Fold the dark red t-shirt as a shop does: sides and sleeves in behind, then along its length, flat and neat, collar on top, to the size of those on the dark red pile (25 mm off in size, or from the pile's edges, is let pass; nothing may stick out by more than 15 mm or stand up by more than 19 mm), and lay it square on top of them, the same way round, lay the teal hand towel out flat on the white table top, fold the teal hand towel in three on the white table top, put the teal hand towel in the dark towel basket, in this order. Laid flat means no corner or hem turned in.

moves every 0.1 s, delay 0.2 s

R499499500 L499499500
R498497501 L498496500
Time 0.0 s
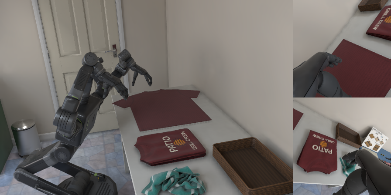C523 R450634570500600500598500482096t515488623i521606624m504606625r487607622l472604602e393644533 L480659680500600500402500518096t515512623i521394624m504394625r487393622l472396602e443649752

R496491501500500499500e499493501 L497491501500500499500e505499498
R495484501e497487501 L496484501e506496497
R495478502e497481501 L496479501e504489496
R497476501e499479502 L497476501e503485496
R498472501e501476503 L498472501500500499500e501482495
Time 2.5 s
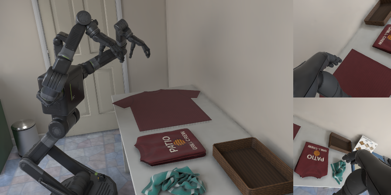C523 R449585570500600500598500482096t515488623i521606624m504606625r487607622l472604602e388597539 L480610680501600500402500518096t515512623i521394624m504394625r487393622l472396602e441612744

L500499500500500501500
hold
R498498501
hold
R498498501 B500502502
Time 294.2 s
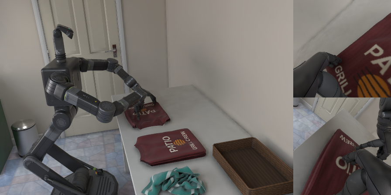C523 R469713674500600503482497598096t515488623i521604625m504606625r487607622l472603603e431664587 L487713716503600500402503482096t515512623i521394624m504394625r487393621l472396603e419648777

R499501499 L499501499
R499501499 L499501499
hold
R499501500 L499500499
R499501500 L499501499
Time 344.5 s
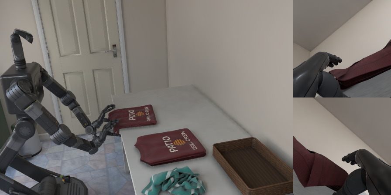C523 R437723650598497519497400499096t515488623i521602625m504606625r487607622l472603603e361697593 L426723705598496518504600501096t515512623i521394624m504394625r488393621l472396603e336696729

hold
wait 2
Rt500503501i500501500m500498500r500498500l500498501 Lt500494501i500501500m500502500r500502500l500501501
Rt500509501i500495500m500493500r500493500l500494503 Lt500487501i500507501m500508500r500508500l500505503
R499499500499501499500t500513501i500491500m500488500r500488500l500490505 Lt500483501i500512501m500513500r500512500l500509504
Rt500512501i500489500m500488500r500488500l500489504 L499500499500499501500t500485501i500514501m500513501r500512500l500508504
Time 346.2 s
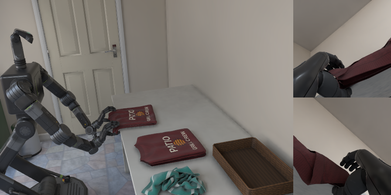C523 R437723650598496518496400500058t515511625i521584625m504585625r487583622l472585609e361697592 L425723704598497519503600501056t515487624i521417625m504416625r488416621l472414609e335696729

Rt500498500l500501500 L497499500t500501500
R498499500t500499500
Rt500501500
Rt500501500
R499499500
hold
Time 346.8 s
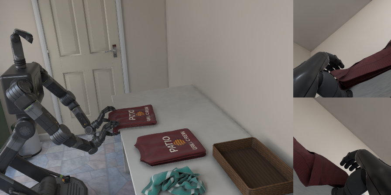C523 R436723649598496518496400500058t515510625i521584625m504584625r487584622l472586609e360697592 L425723704598497519503600501059t515490624i521417625m504417625r488416621l472414609e335696730

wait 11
R497498499500499501500t500503500i500496500m500497500r500497500l500497500 L496498499t500496500i500503500m500503500r500503500l500503500
R495497499500499502500t500505500i500495500m500495500r500495500l500495500 L494496499500501501500t500494500i500505500m500505500r500505500l500505500
R495497498500500502500i500495500m500495500r500495500 L494496499499501502500i500505500m500505500r500505500
R497496499500500502500t500504500i500495500m500495500r500495500l500496500 L497495499t500496500i500505500m500505500r500505500l500504500
R498495500500500502500t500504500i500495500m500495500r500495500l500496500 L498495499500500502500t500496500i500505500m500505500r500505500l500504500
R499495499500500503500t500504500i500495500m500495500r500495500l500495500 L499495500500500503500t500496500i500505500m500505500r500505500l500504500
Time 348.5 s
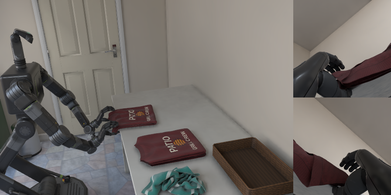C523 R435722649598499518499400500049t515515625i521579625m504579625r487579622l472581609e360697588 L423722704598499518501600500049t515485624i521421625m504422625r488421622l472419609e333695733

R499495499t500504500i500496500m500495500r500495500l500496500 L498495500t500496500i500505500m500505500r500505500l500504500
R498495499499499502500t500504500i500496500m500495500r500495500l500495500 L498495500500500502500t500496500i500505500m500505500r500505500l500504500
R498495500499500502500t500505500i500496500m500495500r500495500l500495500 L499495500500500502500t500496500i500505500m500505500r500505500l500504500
R499495500500500503500t500505500i500496500m500495500r500495500l500495500 L499495499499500502500t500496500i500505500m500505500r500505500l500505500
R499496500500500503500t500505500i500496500m500495500r500495500l500495500 L499495499499500502500t500496500i500505500m500505500r500505500l500505500
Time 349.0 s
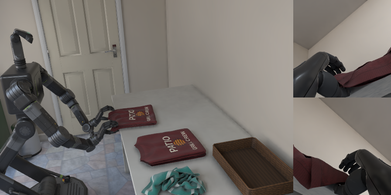C523 R434720649598503519503400501038t515519625i521572625m504572625r487572622l472575609e361696584 L422720704598503518497600499037t515480624i521428625m504429625r488428622l472425609e332694737

R499496499t500505500i500496500m500495500r500494500l500495500 L498496500500500503500t500496500i500505500m500505500r500505500l500505500
R499497500500500501500t500505500i500496500m500495500r500494500l500495500 L499497500t500496500i500505500m500505500r500505500l500505500
R499498500t500505500i500496500m500495500r500494500l500495500 Lt500495500i500505500m500505500r500505500l500505500
Rt500506500i500496500m500495500r500494500l500494500 Lt500495500i500505500m500505500r500505500l500506500
Rt500505500i500496500m500495500r500494500l500494500 Lt500495500i500505500m500505500r500505500l501506500
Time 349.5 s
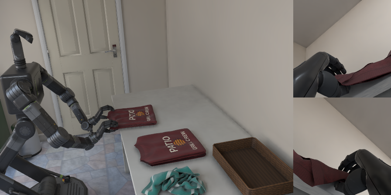C523 R434719649598507519507400501023t515527625i521566625m504564625r487564622l472567609e361696581 L422719704598507518493600499024t515475624i521436625m504436625r488436622l472432609e331693740

Rt500506500i500496500m500495500r500494500l500494500 Lt500495500i500505500m500505500r500505500l501506500
Rt499506500i500496500m500495500r500494500l501494500 Lt499495500i500506500m500505500r500505500l500506500
Rt499506500i500496500m500495500r500494500l501494500 Lt499494500i500506500m500506500r500505500l500506500
Rt500506499i500495500m500494499r500494500l500494500 Lt500494500i500506500m500506500r500505500l500506500
Rt500507499i500495500m500494499r500494499l500494500 Lt500493499i500507499m500506499r500505500l500506500
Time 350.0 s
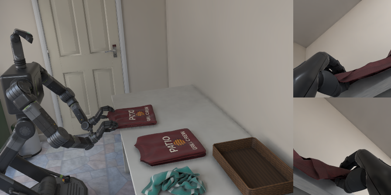C523 R434719649598507519507400501009t515534625i521560625m504557626r487554622l472558609e361696580 L422719704598507518493600499010t515468625i521443626m504443626r488443622l473441609e331693740

Rt500508499i500494500m500493499l500495500 Li500508498m500507499r500505500l500506500
Rt500503499i500493499m500493499 Lt500489497m500505498r500505500
Ri500491499m500495499 Lt502476492i498513495m501508496
Ri500491498m501497498 Lt503465485i497518492m501510494
Ri500492498 Lt504463484i498520491m501511494
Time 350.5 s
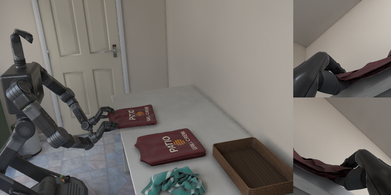C523 R434719649598507519507400501005t515535626i521557627m503553627r487547621l472549610e361696580 L422719704598507518493600499005t515468626i522448626m504448627r488451622l472450610e331693740

Rt501518495i499492497m501493497
Rt502530489i498487494m501490495 Lt503464484m501513494
Rt504539483i498483492m501487494 Li498521491
hold
hold
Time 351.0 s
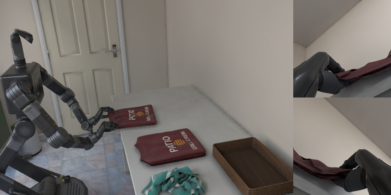C523 R434719649598507519507400501003t515534626i521552626m504552627r487547621l472549609e361696580 L422719704598507518493600499003t515465625i520447626m503447627r488453622l472451610e331693740

Lt504464483i498522490
hold
hold
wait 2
R500496499499500502500 L500496500500500501500
R500493499499500503500e504494490 L500493500499500503500
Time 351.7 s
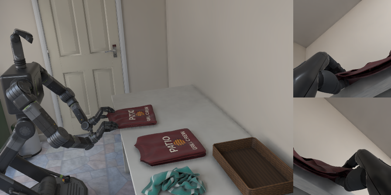C523 R434719649598507519507400501002t515535626i517553626m506552627r487547621l472549609e361696580 L422719704598507518493600499002t516465625i522448626m502448627r488453622l472451610e331693740

R501488498499500505500 L501488501499500506500
R501485499499500508500 L502486501499500508500e500488518
R503482499499500510500 L504482501499500509500
R504480499498500511500 L506480501498500510500
R506480499498500511500 L507479501498500511500
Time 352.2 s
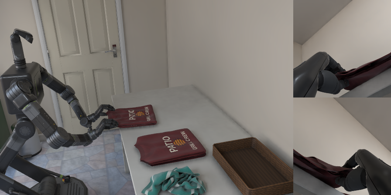C523 R434714649597517518517401503002t515535626i517553626m506552627r487547621l472549609e362693575 L423714704597517518484599497002t516465625i522448626m502448627r488453622l472451610e331690745

R508480500498500511500 L509479501498501511500
R511481502498500511500 L511480501498501511500
R513481502498500511500 L513480502498500511500
R515480502499500511500 L514480501498500512500
R514481501499500511500e512486495 L514480502499500512500
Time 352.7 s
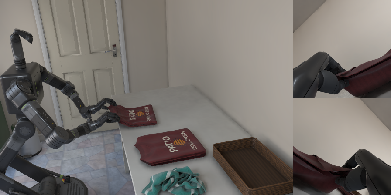C523 R440705649591539517538408508002t515535626i517553626m506552627r487547621l472549609e366687566 L429704705591538516462592493002t516465625i522448626m502448627r488453622l472451610e331682755

R514480502498500510500 L513479501499500511500
R514480502498500510500 L513478502498500509500e511484507
R514480501499500508500 L513479501498500508500e511484505
R513479501499500506500 L514479501499500506500e511485503
R514478501499500506500 L514477501499500506500
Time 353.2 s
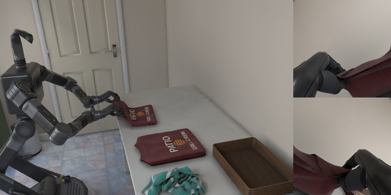C523 R446696650583554515553416510002t515535626i517553626m506552627r487547621l472549609e371681565 L435696706583554515447584490002t516465625i522448626m502448627r488453622l472451610e334676758

R514480502499500506500 L514478501499500506500
R515478502499500506500 L515477502499500506500
R516478502499500506500 L516478502499500506500
R516478502499500505500 L516477502499500505500
R515478502499500505500e514482504 L515477502500500505500
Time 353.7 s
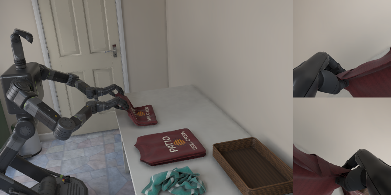C523 R454686652576563514562423512002t515535626i517553626m506552627r487547621l472549609e377675566 L443685707576563514438577488002t516465625i522448626m502448627r488453622l472451610e340668759

R515478501499500506500 L515477502500500506500
R515477501499500506500 L515476501499500506500e514479499
R514477502500500506500 L514476501499500506500
R513476502500500506500 L513476501499500506500
R512477501499500506500 L512476501499500506500
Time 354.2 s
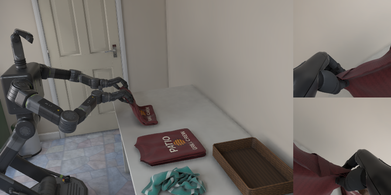C523 R463676653569571513570430514002t515535626i517553626m506552627r487547621l472549609e383666568 L451674708569571513430570487002t516465625i522448626m502449627r488453622l472451610e347660759

R512476501499500505500 L511475502499500505500
R511477501499500505500 L510475502499500505500
R510477501499500504500 L510476501499500504500
R510476501499500504500e509480507 L510476501499500504500e510480495
R510476500500500504500e508479506 L510476501500500504500
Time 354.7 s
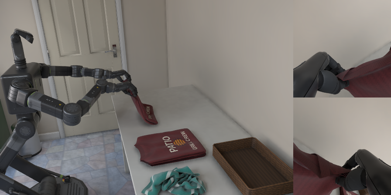C523 R469665654561578511577438515002t515535626i517553626m506552627r487547621l472549609e389657572 L458662709562578511423563486002t516465625i522448626m502449627r488453622l472451610e353650757

R509475501500500504500 L510474501500500504500
R508476501499500504500 L509475501499500504500
R508476501499500504500 L508475501499500504500
R509475500499500504500 L508474501499500504500
R508475501500500504500 L508473500499500504500
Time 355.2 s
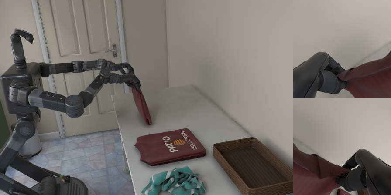C523 R474653655555583510581444516002t515535626i517553626m506552627r487547621l472549609e393647576 L463651710556582510419557485002t516465625i522448626m502449627r488453622l472451610e358641754

R508474501500500504500 L508473501500500504500
R507474501499500504500 L507474501500500504500
R507474501499500504500 L507474501499500504500
R507475500499500504500 L506474501499500504500e507479489
R506475500500500504500 L506474501499500504500
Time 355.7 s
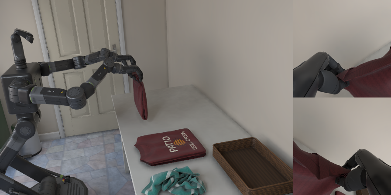C523 R480639656548587509586451517003t515535626i517553626m506552627r487547621l472549609e396636583 L468636711548587509414549484002t516465625i522448626m502449627r488453622l472451610e363630749

R505476500500501504500 L505475500500500504500
R504478501499501503500 L504478500500500504500
R502484500499500502500e501484509 L502483500
R501488500500500501500 L501488500500500501500
R500493499500500501500
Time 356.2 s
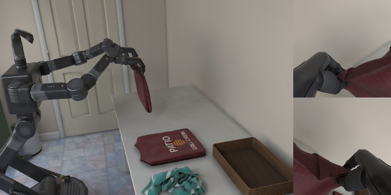C523 R482629656542590507589457517002t515535626i517553626m506552627r487547621l472549609e396627589 L471626711542590508411543484002t516465625i522448626m502449627r488453622l472451610e366621743

hold
hold
hold
L498498500
L498498500
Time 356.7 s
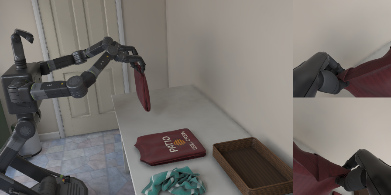C523 R483628656541591507589458517003t515535626i517553626m506552627r487547621l472549609e396625590 L471624711542590508411543484002t516465625i522448626m502449627r488453622l472451610e366620742

L498497500
R498498499
L498498500
hold
hold
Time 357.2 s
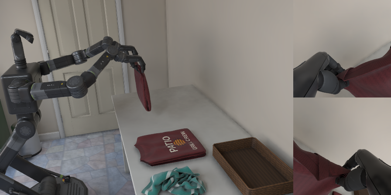C523 R483627656541591507589458517003t515535626i517553626m506552627r487547621l472549609e396625590 L471624711542590508411543484002t516465625i522448626m502449627r488453622l472451610e366620742

hold
hold
hold
hold
hold
hold
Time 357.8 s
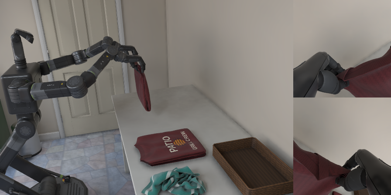C523 R483627656541591507589458517003t515535626i517553626m506552627r487547621l472549609e396625590 L471624711542590508411543484002t516465625i522448626m502449627r488453622l472451610e366620742

hold
B502495500
B504487500
L499498497500500501500 B507478500
B509470500
L500498495 B512461500
B514455500
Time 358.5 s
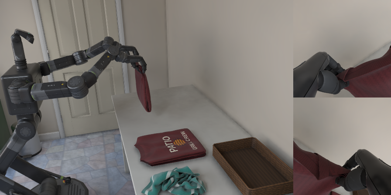C523 R485627651542591507589458517003t515535626i517553626m506552627r487547621l472549609e399625585 L474624706542591507411542484002t516465625i522448626m502449627r488453622l472451610e368620738

B516448500
B517444500
B518439500
B519437500
B521434500
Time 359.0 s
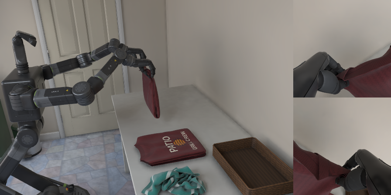C523 R499627626541591507589458517003t515535626i517553626m506552627r487547621l472549609e411625562 L487624681541591507411542484002t516465625i522448626m502449627r488453622l472451610e381620714

B521433500
B520434500
B520435500
B519438500
B518442501
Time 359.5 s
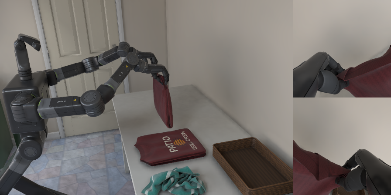C523 R516628592541591507589458517003t515535626i517553626m506552627r487547621l472549609e428625529 L504624648541591508411542484002t516465625i522448626m502449627r488453622l472451610e397620682

B516447501
B515452500
B513458500
B511466500
B508474500
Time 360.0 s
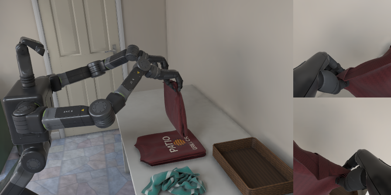C523 R531628563541591508589458517003t515535626i517553626m506552627r487547621l472549609e445625497 L519624619541591508411542484002t516465625i522448626m502449627r488453622l472451610e414620650

B505482500
B502491500
hold
hold
hold
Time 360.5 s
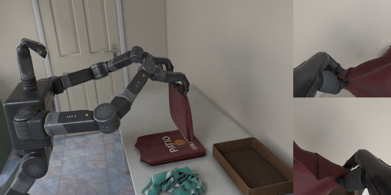C523 R535627555541591508589458517003t515535626i517553626m506552627r487547621l472549609e449625490 L523624611541591508411542483002t516465625i522448626m502449627r488453622l472451610e418620643

hold
hold
hold
hold
hold
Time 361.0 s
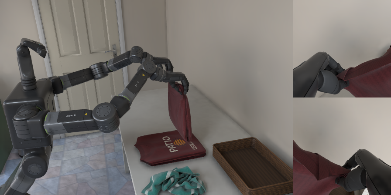C523 R535628556541591507589458517003t515535626i517553626m506552627r487547621l472549609e449625490 L523624611541591508411542484002t516465625i522448626m502449627r488453622l472451610e418620642

hold
hold
L499499499
hold
hold
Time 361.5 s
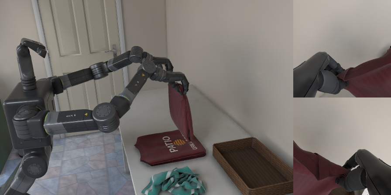C523 R535627556541591507589458517003t515535626i517553626m506552627r487547621l472549609e449625490 L523624612541591508411542483002t516465625i522448626m502449627r488453622l472451610e418620642

hold
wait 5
B501500500
B509500500
B522499500
B533498501
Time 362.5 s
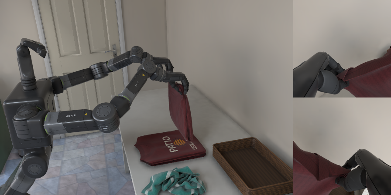C523 R535627556542591507589458517003t515535626i517553626m506552627r487547621l472549609e449625490 L523624611541591508411542483002t516465625i522448626m502449627r488453622l472451610e418620642

B538497501
B534498501
B523499500
B509500500
hold
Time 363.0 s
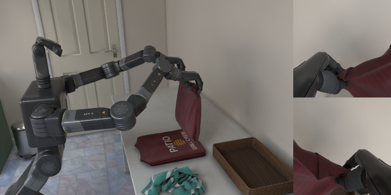C523 R554629559541591507589459518003t515535626i517553626m506552627r487547621l472549609e464625492 L542626614540591508410541483002t516465625i522448626m502449627r488453622l472451610e434620644

hold
hold
hold
hold
hold
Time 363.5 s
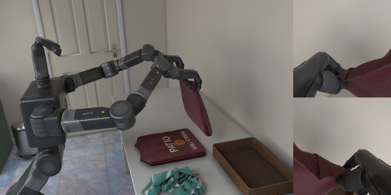C523 R551626559542590508589457518003t515535626i517553626m506552627r487547621l472549609e466625492 L539623614542590508411543483002t516465625i522448626m502449627r488453622l472451610e435620645

hold
hold
hold
hold
hold
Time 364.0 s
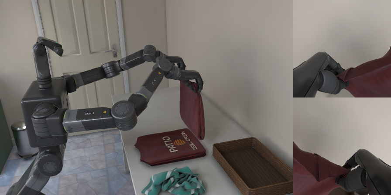C523 R552627559542591508589458518003t515535626i517553626m506552627r487547621l472549609e467625492 L540624614541591508411542483002t516465625i522448626m502449627r488453622l472451610e436620645

hold
R500501500 L500501499
R501503500500500501500 L501503499500500501500
R504506499 L503506500
R506508499500499502500 L505508500500499502500
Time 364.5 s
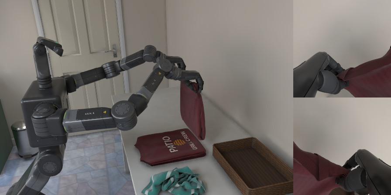C523 R553628559541591507589458518003t515535626i517553626m506552627r487547621l472549609e467625493 L541625614541591508411542483002t516465625i522448626m502449627r488453622l472451610e436620644

R508511499500499502500 L506511499
R508511499500499502500 L505512498499499502500
R506513499500499502500 L504513500499498502500
R504513499500499502500 L503512500499498502500
R501514500500499502500 L501513500500499502500
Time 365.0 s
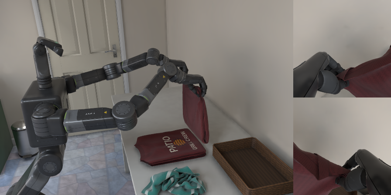C523 R557635559537592508590462519003t515535626i517553626m506552627r487547621l472549609e467627495 L545631614537592508410538481002t516465625i522448626m502449627r488453622l472451610e438622641

R500514499499500502500 L500514499500500502500
R499512500499500502500 L499513499500500502500
R499511500 L499511500
R499508500 L498508500500500501500
R499506499 L498506500
